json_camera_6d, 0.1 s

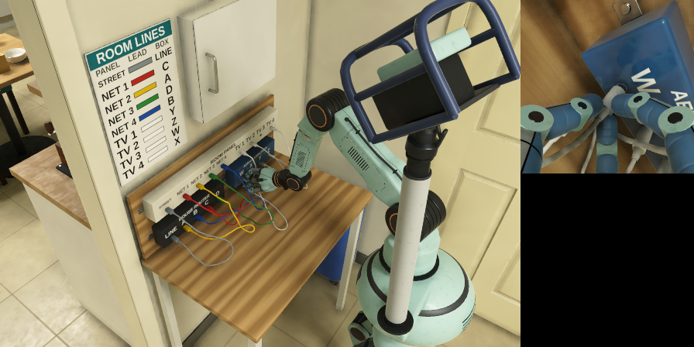R -41 29 1719, -69 6 72, 31 -88 37, 8, tips 0 -13 147, 11 6 147, -10 5 147. Base. Camera 1200, -1 -76 -64
{"arm": {"position": [-0.041, 0.029, 1.719], "rotation": [-0.651, -0.474, -0.593, 0.306, -0.878, 0.367], "gripper": 0.008, "thumb": [0.000, -0.013, 0.147], "index": [0.011, 0.006, 0.147], "middle": [-0.010, 0.005, 0.147]}, "base": [0.000, 0.000, 0.000]}

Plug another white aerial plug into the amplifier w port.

{"arm": {"position": [-0.045, 0.025, 1.721], "rotation": [-0.650, -0.475, -0.593, 0.307, -0.878, 0.366], "gripper": 0.000, "thumb": [0.000, -0.005, 0.143], "index": [0.001, 0.000, 0.142], "middle": [-0.001, 0.000, 0.142]}, "base": [0.000, 0.000, 0.000]}
